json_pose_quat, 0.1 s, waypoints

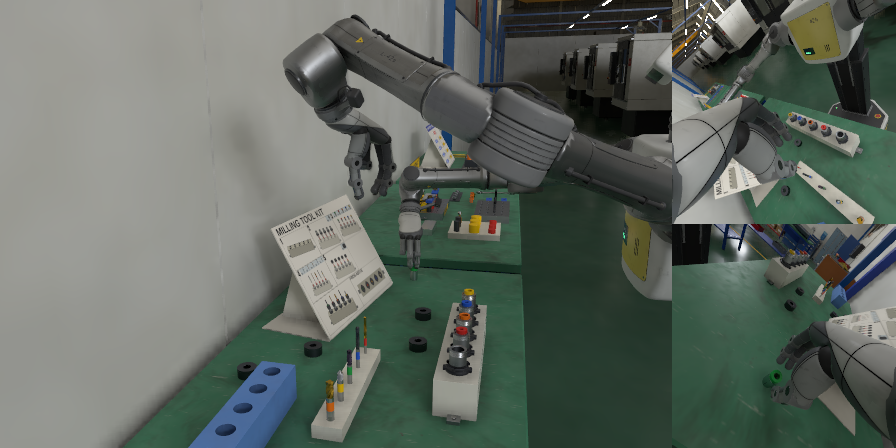R 629 -464 58, 0 0 -100, -9 100 0, 36, tips 14 25 134, 26 76 136, 7 76 135, -11 43 71. L 610 260 426, 0 0 -100, 51 86 0, 32, tips 15 -27 134, 26 -75 136, 7 -75 135, -11 -43 71. Base. Camera 398 1244 627, 26 -93 -25, -96 -26 -2
{"right": {"position": [0.629, -0.464, 0.058], "rotation": [0.001, -0.044, 0.999, 0.002], "gripper": 0.036, "thumb": [0.014, 0.025, 0.134], "index": [0.026, 0.076, 0.136], "middle": [0.007, 0.076, 0.135], "ring": [-0.011, 0.043, 0.071]}, "left": {"position": [0.610, 0.260, 0.426], "rotation": [0.001, 0.265, 0.964, 0.000], "gripper": 0.032, "thumb": [0.015, -0.027, 0.134], "index": [0.026, -0.075, 0.136], "middle": [0.007, -0.075, 0.135], "ring": [-0.011, -0.043, 0.071]}, "base": [0.000, 0.000, 0.000]}

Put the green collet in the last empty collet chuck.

{"right": {"position": [0.629, -0.463, 0.059], "gripper": 0.035, "thumb": [0.015, 0.025, 0.134], "index": [0.026, 0.076, 0.135]}, "left": {"position": [0.609, 0.260, 0.426], "rotation": [0.000, 0.265, 0.964, -0.003], "thumb": [0.014, -0.027, 0.134], "index": [0.026, -0.076, 0.136], "middle": [0.007, -0.074, 0.135], "ring": [-0.011, -0.043, 0.070]}, "base": [0.000, 0.001, -0.001]}
